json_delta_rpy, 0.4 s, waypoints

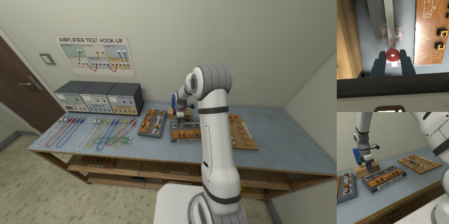R 585 129 85, 0 0 -100, -99 -15 0, 27. Base. Camera 6 157 717, 73 6 -68, 9 -100 0

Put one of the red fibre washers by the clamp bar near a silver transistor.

{"arm": {"position": {"x": -0.2, "y": 0.0, "z": -11.4}, "grip": 0.19}}
